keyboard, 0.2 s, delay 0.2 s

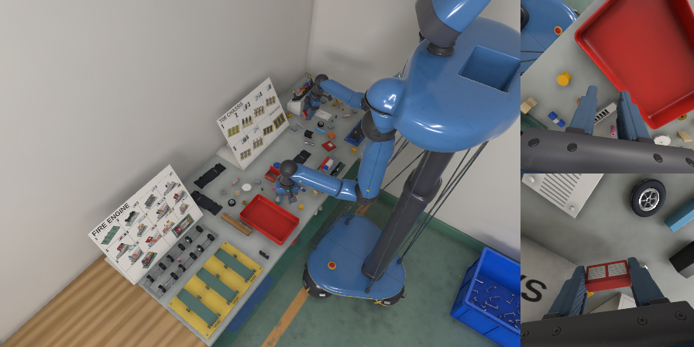R 266 1394 1546, -25 97 -6, 26 0 -97, 55. L 112 1340 915, 0 100 0, -100 0 -6, 29. Base. Camera 1444, 0 78 62, 100 0 0

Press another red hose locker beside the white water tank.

R> d1 r30 s27 e4 x9
